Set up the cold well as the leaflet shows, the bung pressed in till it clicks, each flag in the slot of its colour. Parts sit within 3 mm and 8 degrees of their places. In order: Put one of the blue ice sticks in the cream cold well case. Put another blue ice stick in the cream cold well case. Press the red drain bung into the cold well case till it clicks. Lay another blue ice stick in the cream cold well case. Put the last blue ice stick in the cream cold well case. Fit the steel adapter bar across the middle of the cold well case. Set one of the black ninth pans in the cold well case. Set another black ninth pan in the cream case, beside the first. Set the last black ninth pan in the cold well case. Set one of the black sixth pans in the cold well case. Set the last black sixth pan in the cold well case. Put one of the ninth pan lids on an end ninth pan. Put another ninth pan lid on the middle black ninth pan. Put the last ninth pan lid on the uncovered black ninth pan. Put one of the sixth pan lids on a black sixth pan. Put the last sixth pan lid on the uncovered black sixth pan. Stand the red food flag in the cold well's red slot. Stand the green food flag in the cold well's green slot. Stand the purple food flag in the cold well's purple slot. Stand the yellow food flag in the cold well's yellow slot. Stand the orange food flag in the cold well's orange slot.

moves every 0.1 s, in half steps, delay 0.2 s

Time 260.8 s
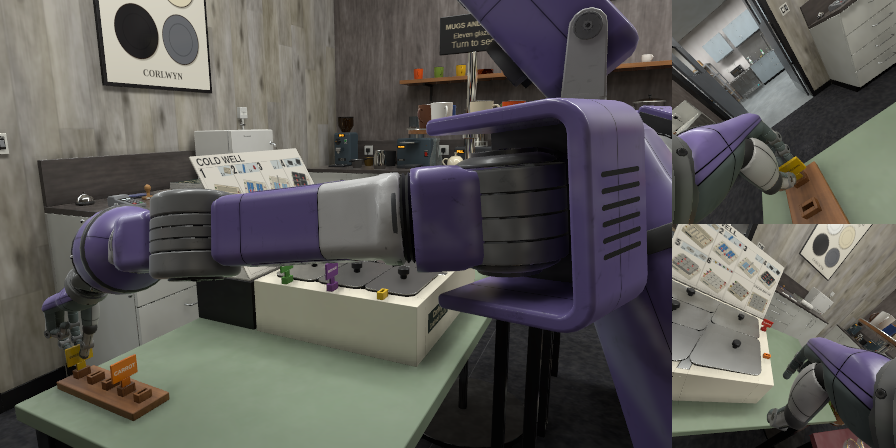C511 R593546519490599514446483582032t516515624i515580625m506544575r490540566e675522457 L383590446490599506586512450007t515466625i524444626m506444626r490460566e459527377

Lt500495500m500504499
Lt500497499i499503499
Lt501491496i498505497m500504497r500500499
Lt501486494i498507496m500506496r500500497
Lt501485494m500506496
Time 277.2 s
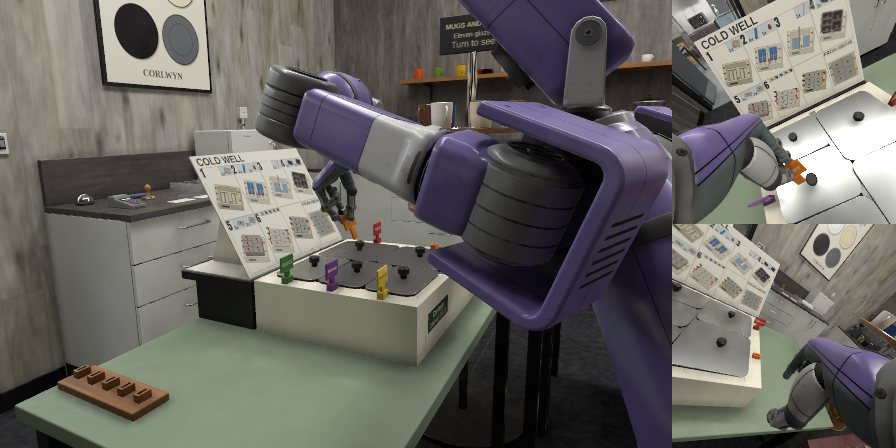C511 R597546534490599514443483581032t516515624i515580625m506544575r490540566e680522473 L502544503528596504587476457000t514463624i523450626m506448625r490458556e485493417

B515466508
B516464509
B517462510
B517462510
B518461510
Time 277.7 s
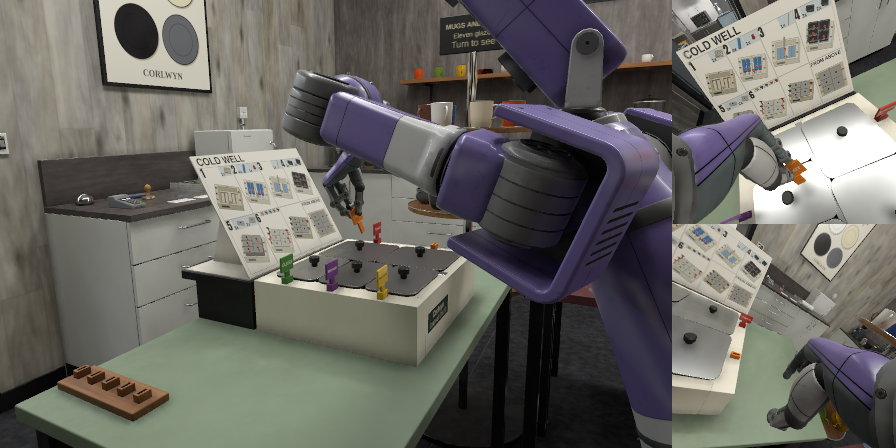C511 R600546551490599514441483579032t516515624i515580625m506544575r490540566e685522495 L507544518528596505588476459000t514463624i523450626m506448625r490458556e493493432

B517462509
B517462509
B517463509
B517464509
B516464509
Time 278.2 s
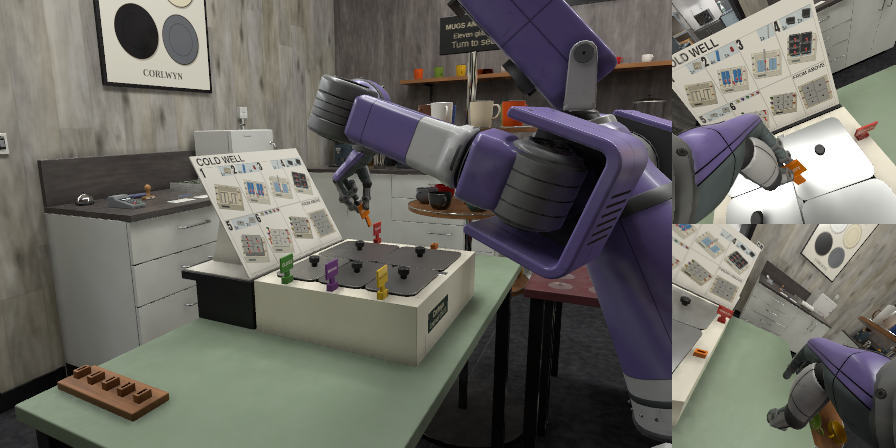C511 R604546574489599513438483577032t516515624i515580625m506544575r490540566e691522518 L512544537528596506590476463000t514463624i523450626m506448625r490458556e501493449

B515467509
B514469508
B513472507
B511475506
B510478506
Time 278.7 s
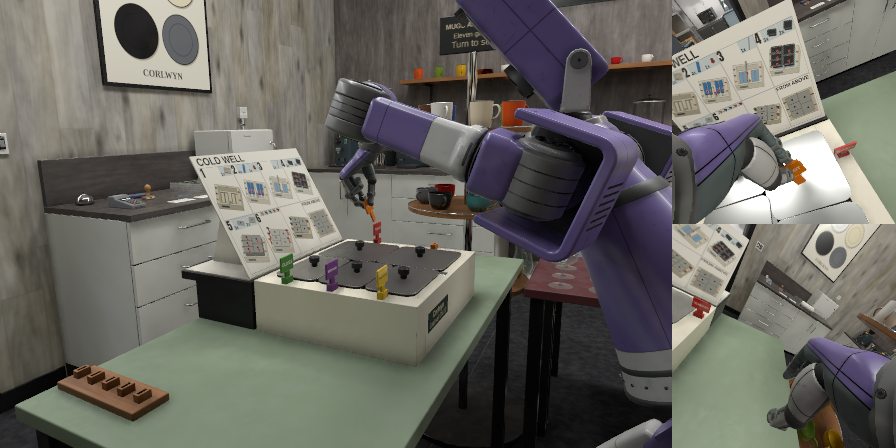C511 R606546590489599513436483575032t516515624i515580625m506544575r490540566e695522539 L515544550528596507591476465000t514463624i523450626m506448625r490458556e507493464

B508481505
B507485504
B505489503
B503493502
B501496501
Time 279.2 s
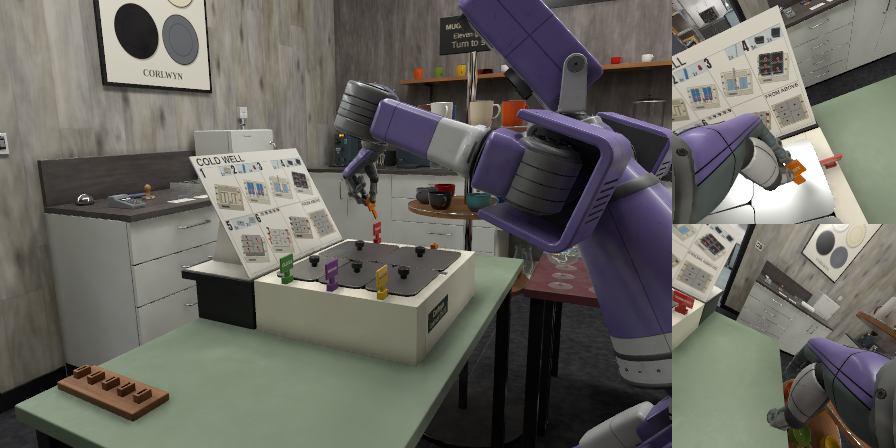C511 R607546600489599513435483574032t516515624i515580625m506544575r490540566e697522550 L517545559528596507591476467000t514463624i523450626m506448625r490458556e510493472

hold
hold
Lt502484494i499508497r500499500
hold
hold
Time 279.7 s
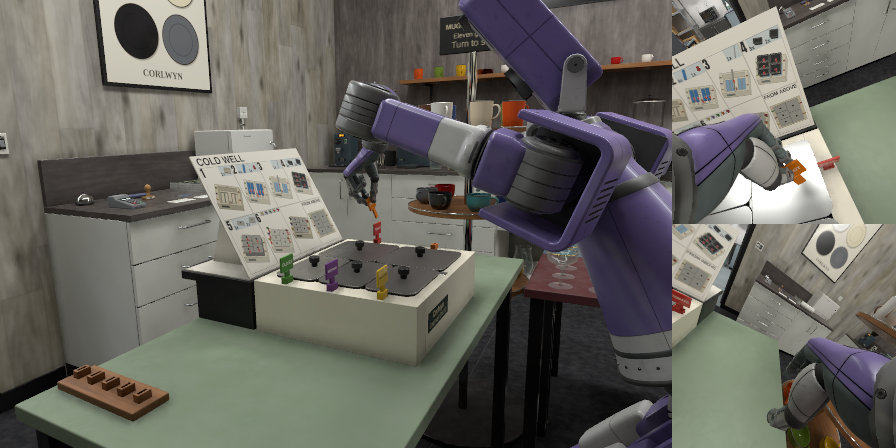C511 R607546600489599513435483574032t516515624i515580625m506544575r490540566e697522551 L517544559528596508591476467000t514463624i524450626m506448625r490457556e511493472

L517506499
L537514496498502499500
L560522496
L576526497498504499500
L588530497499504497500
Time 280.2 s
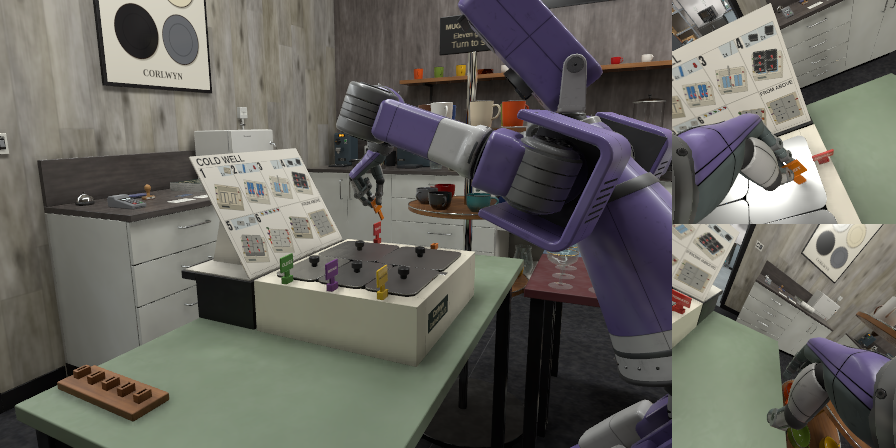C511 R607546600489599513435483574032t516515624i515580625m506544575r490540566e697522551 L524547558528596507591476466000t515463624i525450626m506448626r490457556e512493474

L589532495498504496500e521500527
L586534496
L576530497498504499500
L559528495
L537520496498502499500
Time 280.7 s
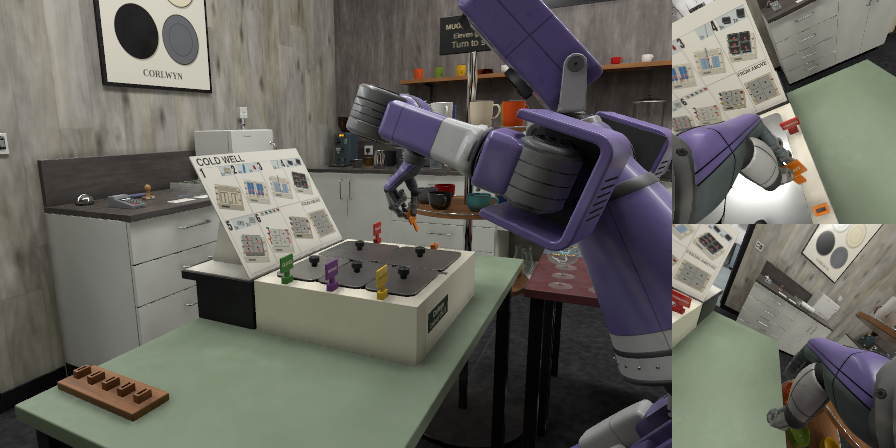C511 R607546600489599513435483574032t516515624i515580625m506544575r490540566e697522551 L547556557530595504589474464000t515463624i525450626m506448626r490457556e517494481

L517510499
hold
L500500500
hold
hold
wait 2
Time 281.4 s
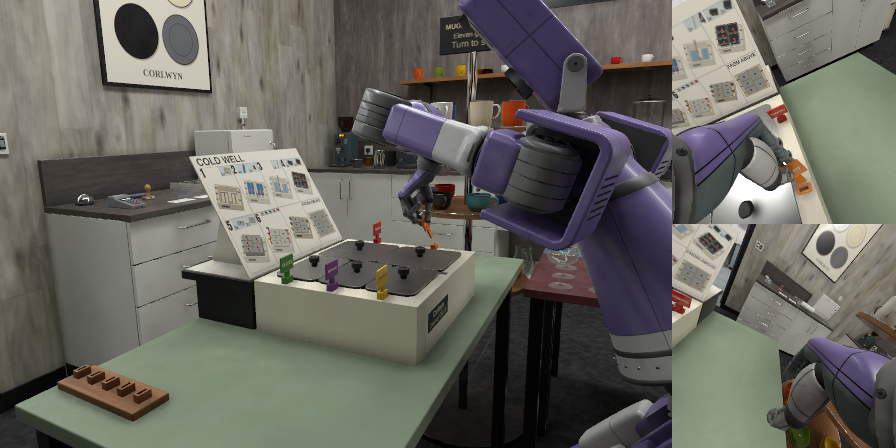C511 R607546600489599513435483574032t516515624i515580625m506544575r490540566e697522551 L552558557530595503589473463000t515463624i525450626m506448626r490457556e519495483

L498500499
hold
Lt503484494
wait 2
L509508496
L517518491498500499500
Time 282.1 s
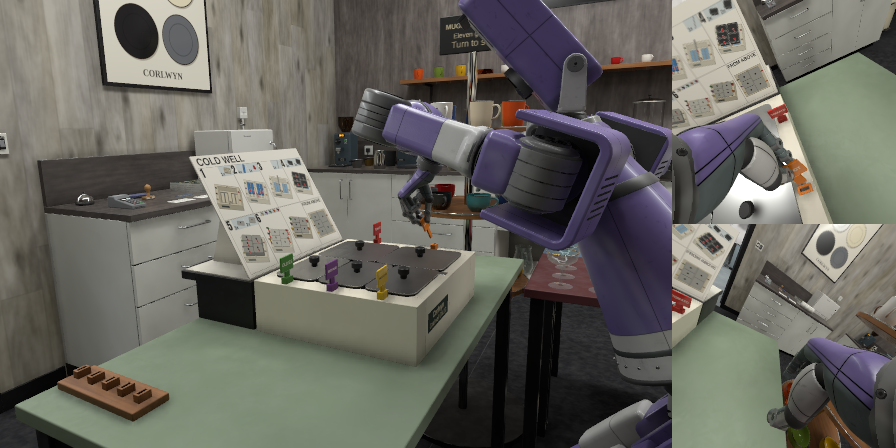C511 R607546600489599513435483574032t516515624i515580625m506544575r490540566e697522551 L552558557530595503589473463000t515463624i525450626m506448625r490457556e518495483

L511520493
L504514498
L497508501
L496504500
L494502499
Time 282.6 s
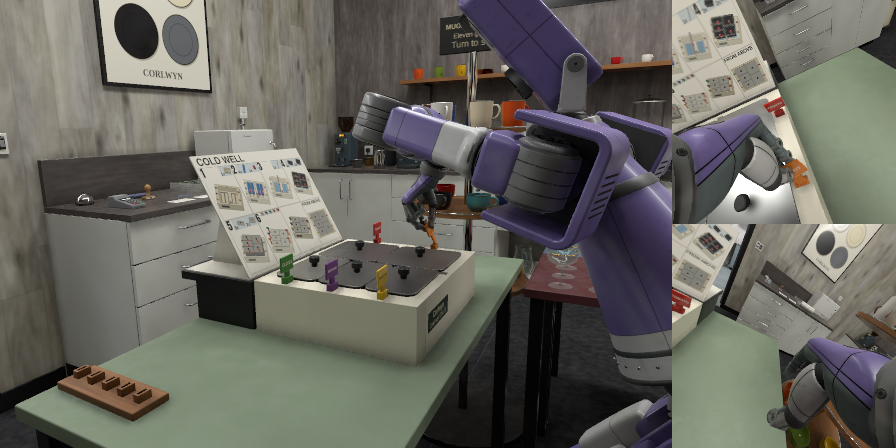C511 R607546600489599513435483574032t516515624i515580625m506544575r490540566e697522551 L554562556531595503589473463000t515463624i525450626m506448625r490457556e519497484

L495500497499500502500
L501500498499500509500
L510498499501502517500
L514498499502502520500i496509497e529478517
L513498498501502522500e531480518
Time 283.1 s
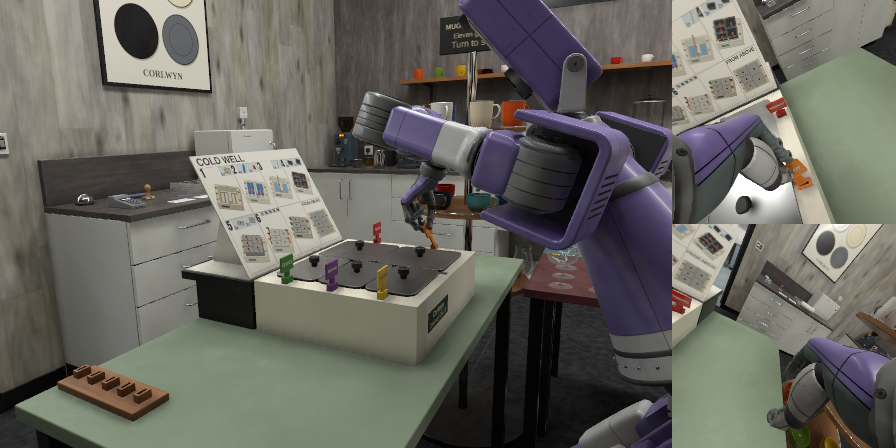C511 R607546600489599513435483574032t516515624i515580625m506544575r490540566e697522551 L554562555523597503591480463000t515463624i525450626m506448626r490457556e520496485

L514500499501502526500e534494525
L519502500501502529500e534508529
L522502499502502532500e536518533
L519502500503502530500e532518528
L513502498502502520500t504484494i498507497
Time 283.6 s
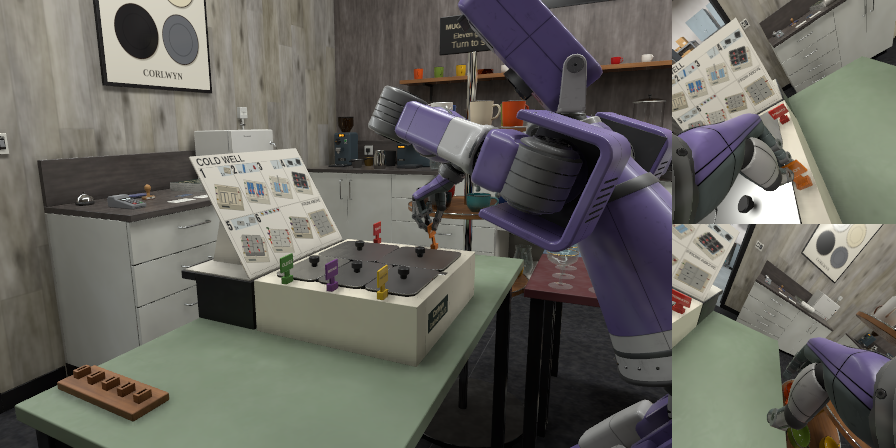C511 R607546600489599513435483574032t516515624i515580625m506544575r490540566e697522551 L558562555497600504592504461000t514463624i523451625m506448625r490457556e529495492

hold
L500500500
hold
L502502501
L502506501t504483494i499505498e498514503
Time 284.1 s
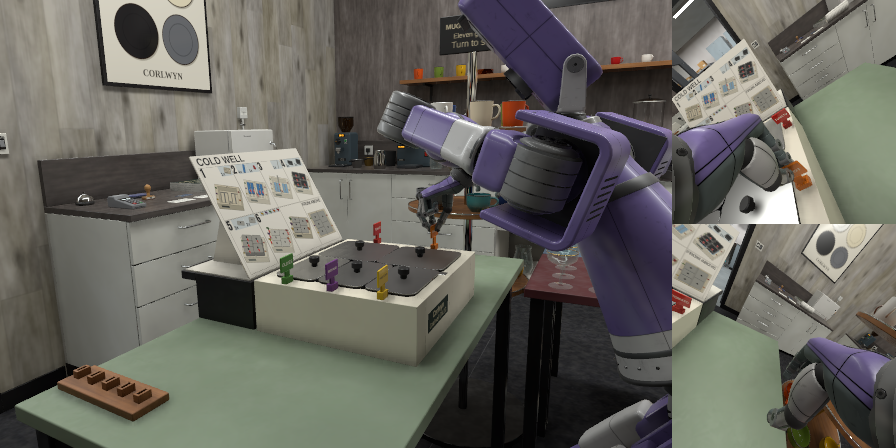C511 R607546600489599513435483574032t516515624i515580625m506544575r490540566e697522551 L558562555492600505591509460000t514464624i523451625m506448625r490457556e532496494

L502508501e495522504
L500508500e497522505
L500508500e496516502
Le499508502
hold
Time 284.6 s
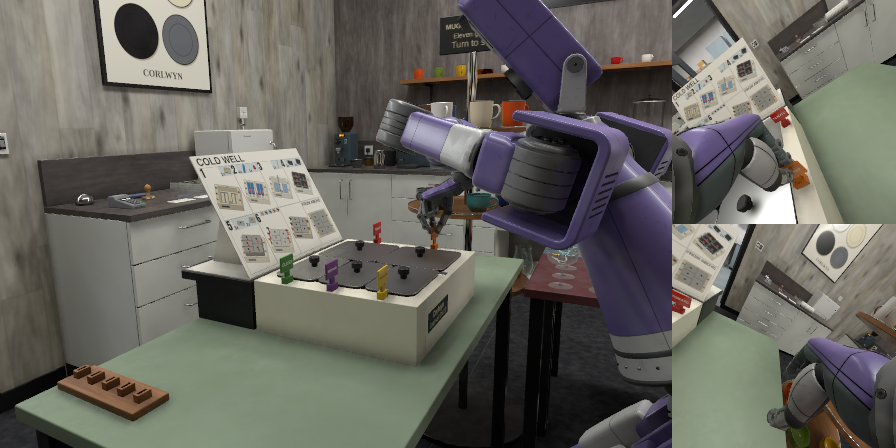C511 R607546600488599513435483574032t516515624i515580625m506544575r490540566e697522551 L559564555492600504591509460000t514464624i524451625m506448625r490457556e531500495

hold
Lt502491497i499503499m500503498e499508502
L500498500t499500500i500499500m500501500e495518501
L500498500t500501500m500499500e496518502
L500496500t500501500i500498501m500498500e496516502
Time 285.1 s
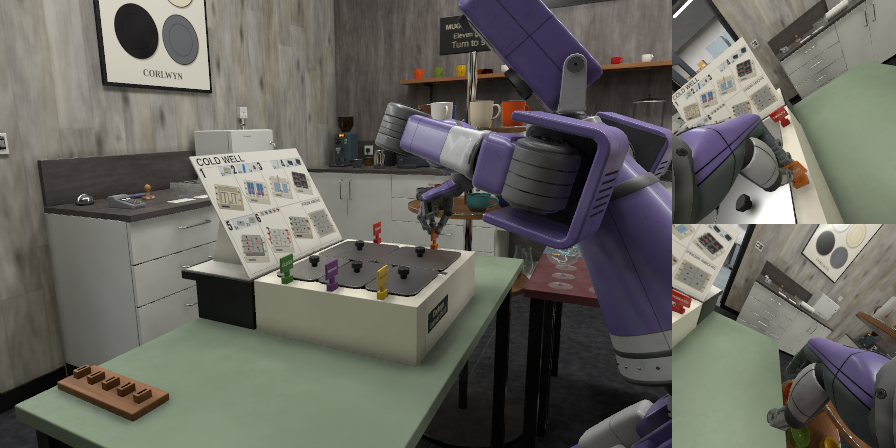C511 R607546600488599513435483574032t516515624i515580625m506544575r490540566e697522551 L559564555492600505591509460000t514465624i524451625m506448625r490457556e530503495

Lt501501500i500497501m500497500e496514502
L500494500t501501499i501495501m500496500
L500482500t501508499i501486500m500491500r500501504
L500466500t501512500i501480501m500486500r500502506
L498460496t500512500i500482499m500486500r500503507
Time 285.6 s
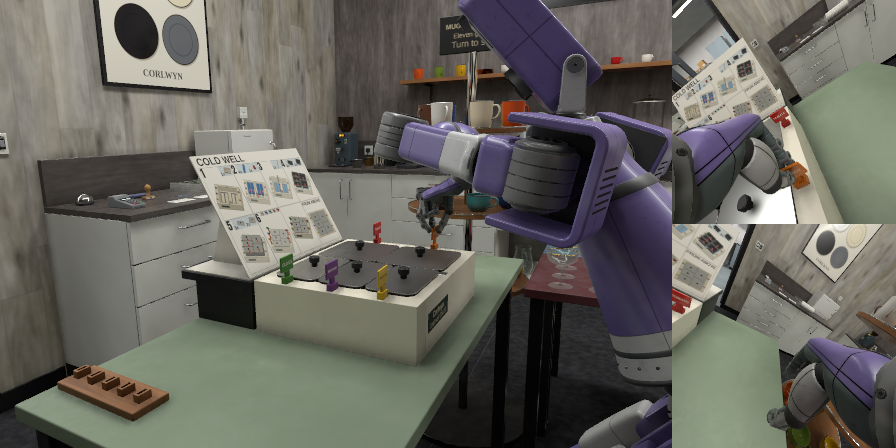C511 R607546600489599513435483574032t516515624i515580625m506544575r490540566e697522551 L559562555492600505591509460009t515469624i524447627m506442625r490457557e529504495

L496460491t500506500r500501505
L490466473t500501500r500500504
L483470455t500498500r500500502
L473472432e462454454
L468470418r500500501e465422437
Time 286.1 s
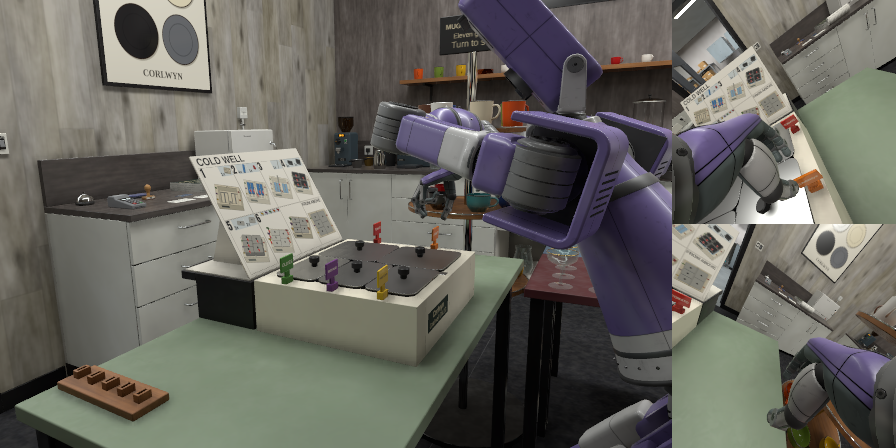C511 R607546600488599513435483574032t516515624i515580625m506544575r490540566e697522551 L557552550492600505591509460035t515479624i524429626m506429625r490460565e525499490

L466470410498498499500e464422427
L466472410e466434424
L464474408e468444418
L464474408e464460416
L465476414e464480420
